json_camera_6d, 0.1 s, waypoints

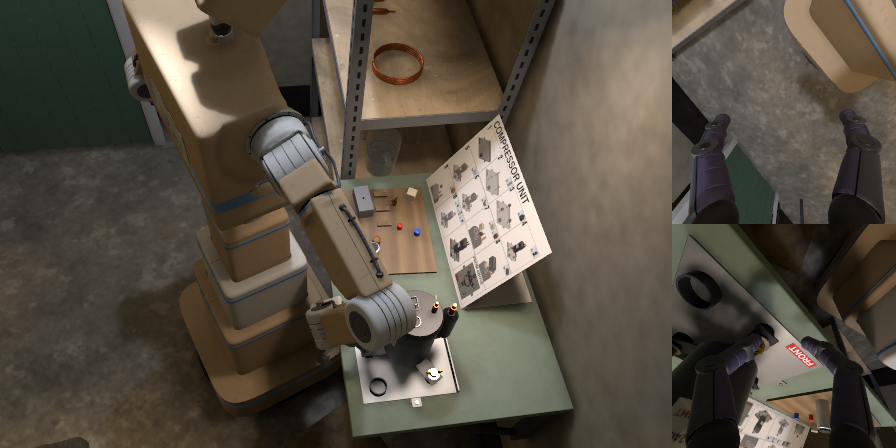R 40 285 1412, 22 42 88, -79 -45 41, 46, tips 0 -34 147, 0 28 147. L -385 -181 1938, -1 47 88, -26 85 -46, 126, tips 0 74 146, 0 -73 147. Base. Camera 2181, 4 -55 -84
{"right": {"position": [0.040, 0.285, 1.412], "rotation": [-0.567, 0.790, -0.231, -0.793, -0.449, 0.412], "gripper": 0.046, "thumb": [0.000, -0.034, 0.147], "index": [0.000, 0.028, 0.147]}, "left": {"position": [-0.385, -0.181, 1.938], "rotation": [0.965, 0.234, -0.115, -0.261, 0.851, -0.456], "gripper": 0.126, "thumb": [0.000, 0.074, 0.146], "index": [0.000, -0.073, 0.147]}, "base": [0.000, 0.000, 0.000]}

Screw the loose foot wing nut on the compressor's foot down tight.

{"right": {"position": [0.034, 0.277, 1.417], "rotation": [-0.569, 0.789, -0.233, -0.793, -0.451, 0.410], "gripper": 0.042, "thumb": [0.000, -0.029, 0.146], "index": [0.000, 0.028, 0.147]}, "left": {"position": [-0.385, -0.182, 1.938], "rotation": [0.965, 0.233, -0.118, -0.261, 0.849, -0.460], "gripper": 0.126, "thumb": [0.000, 0.075, 0.146], "index": [0.000, -0.074, 0.147]}, "base": [0.000, 0.000, 0.000]}
